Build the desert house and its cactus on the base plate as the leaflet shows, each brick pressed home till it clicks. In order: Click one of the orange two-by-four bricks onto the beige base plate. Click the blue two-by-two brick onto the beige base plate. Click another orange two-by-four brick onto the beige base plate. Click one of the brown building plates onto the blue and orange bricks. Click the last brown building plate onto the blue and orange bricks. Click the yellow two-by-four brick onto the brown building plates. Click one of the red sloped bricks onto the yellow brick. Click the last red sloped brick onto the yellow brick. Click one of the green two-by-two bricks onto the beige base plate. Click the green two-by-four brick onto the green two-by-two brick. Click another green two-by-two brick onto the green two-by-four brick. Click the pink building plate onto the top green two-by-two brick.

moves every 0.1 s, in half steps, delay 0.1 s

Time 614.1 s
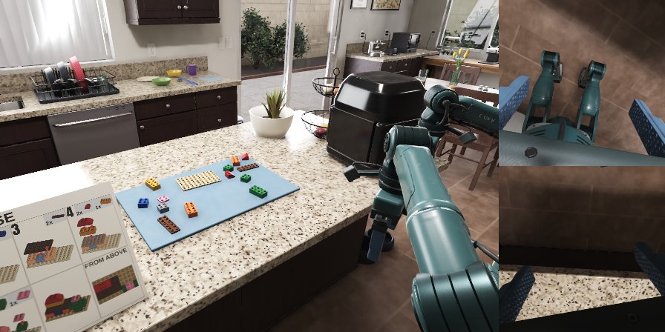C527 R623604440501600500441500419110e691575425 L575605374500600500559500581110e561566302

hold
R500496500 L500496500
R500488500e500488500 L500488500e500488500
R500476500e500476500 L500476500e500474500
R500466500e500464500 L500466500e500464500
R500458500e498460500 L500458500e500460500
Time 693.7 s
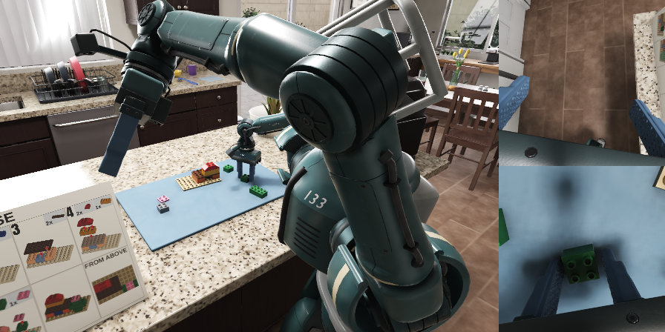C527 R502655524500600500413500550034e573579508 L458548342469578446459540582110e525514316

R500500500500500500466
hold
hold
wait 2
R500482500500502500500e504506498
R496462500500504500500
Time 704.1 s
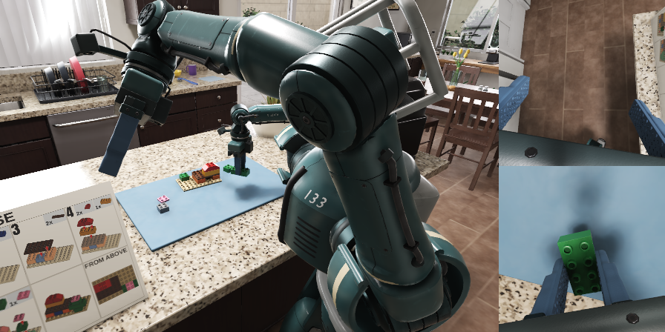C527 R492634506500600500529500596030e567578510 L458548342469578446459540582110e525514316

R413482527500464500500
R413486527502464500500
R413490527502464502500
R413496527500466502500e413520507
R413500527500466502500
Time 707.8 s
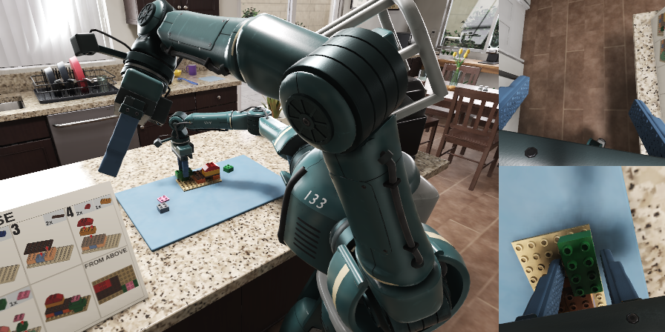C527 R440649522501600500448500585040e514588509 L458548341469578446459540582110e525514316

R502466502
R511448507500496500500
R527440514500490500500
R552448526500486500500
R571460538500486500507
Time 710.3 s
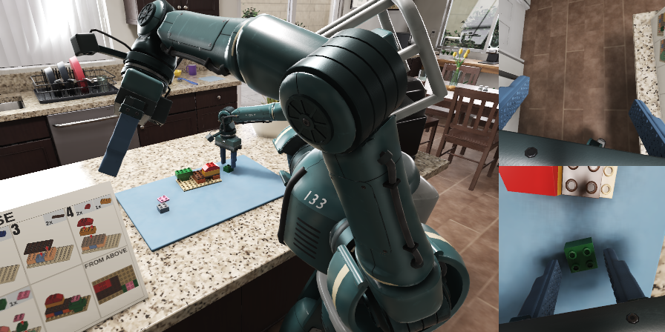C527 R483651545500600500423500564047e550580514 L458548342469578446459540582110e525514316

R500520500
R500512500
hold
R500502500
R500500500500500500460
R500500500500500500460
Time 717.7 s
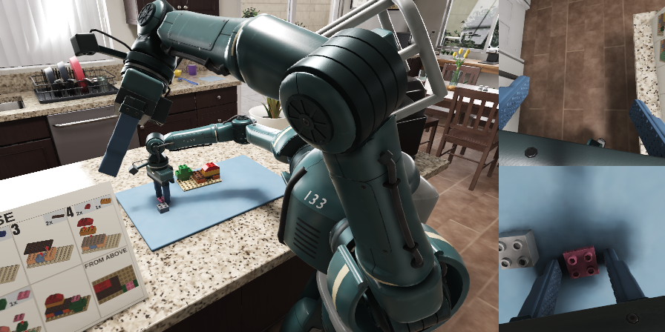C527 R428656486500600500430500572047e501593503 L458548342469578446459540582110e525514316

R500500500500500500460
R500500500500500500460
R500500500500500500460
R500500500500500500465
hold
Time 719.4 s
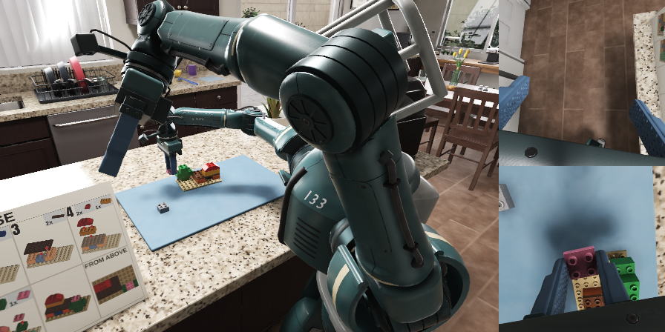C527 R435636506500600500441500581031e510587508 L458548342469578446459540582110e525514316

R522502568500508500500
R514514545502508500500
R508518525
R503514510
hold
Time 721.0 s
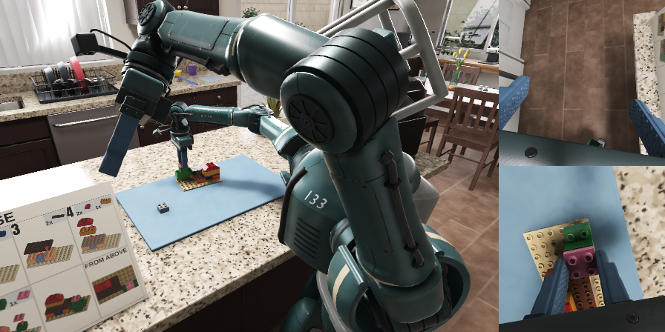C527 R440640522499600500448499585031e515587510 L458548341469578446459540582110e525514316

hold
hold
R500506500
R500502500498500498510
hold
R500500500500500500500
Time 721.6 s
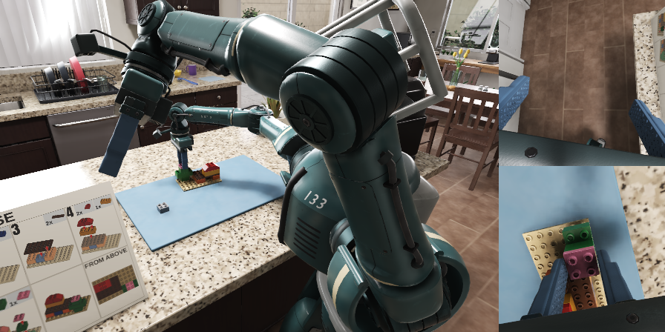C527 R440641522500600500448500585039e515587510 L458548342469578446459540582110e525514316

hold
hold
R500490502
R500480500
R500464500
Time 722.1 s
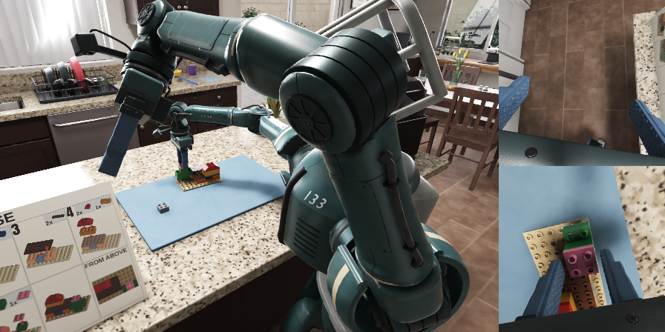C527 R440639522500600500448500585041e515587510 L458548342469578446459540582110e525514316

R500450498500500500540
R503442486500500500540
R506440470500500500540
R514444451500500500540
R518452433500500498540
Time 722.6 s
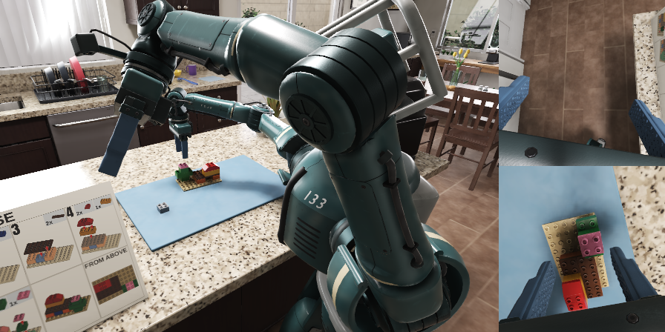C527 R442623516499600500448499585070e515585510 L458548342469578446459540582110e525514316

R520464423500500498540
R519476419
R518488427
R515494441
R509498459
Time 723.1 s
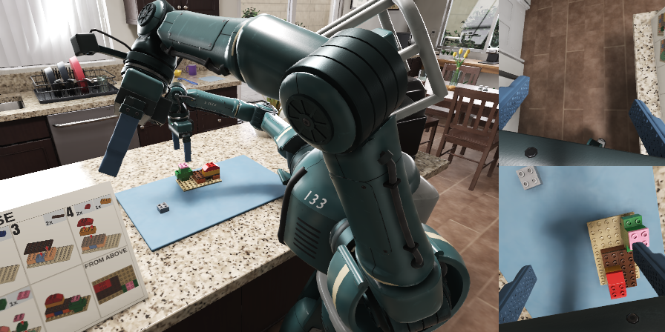C527 R446617498500600501448499585110e517584511 L458548342469578446459540582110e525514316

R506500476
hold
hold
hold
hold
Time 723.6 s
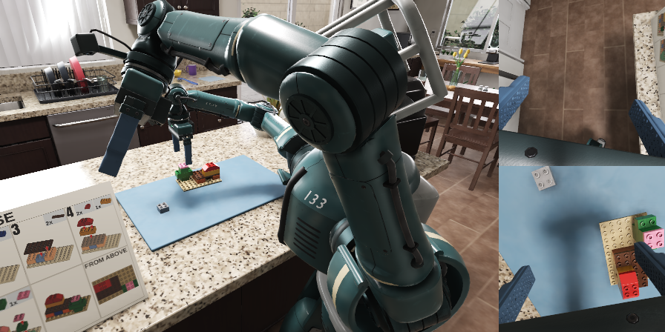C527 R447617493500600500448500585110e517584511 L458548342469578446459540582110e525514316

hold
hold
hold
hold
hold
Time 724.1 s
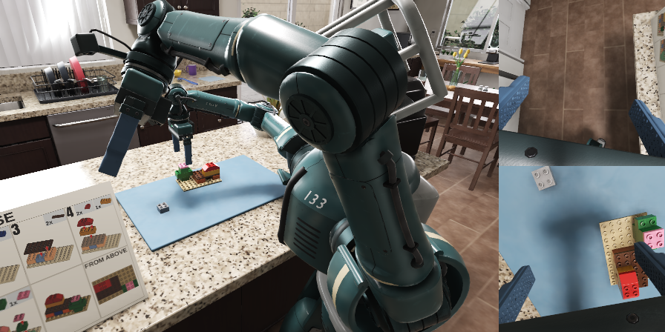C527 R447617493500600500448500585110e517584511 L458548342469578446459540582110e525514316

hold
hold
hold
hold
hold
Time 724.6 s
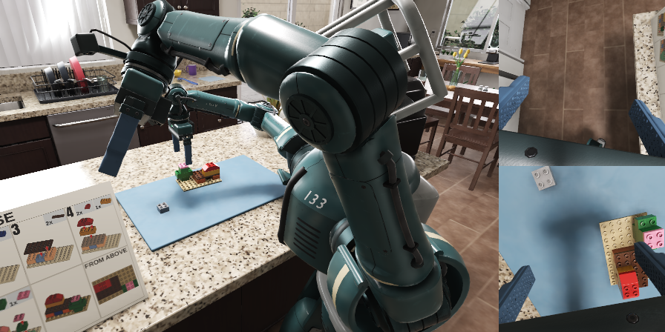C527 R447617493500600500448500585110e517584511 L458548342469578446459540582110e525514316

done
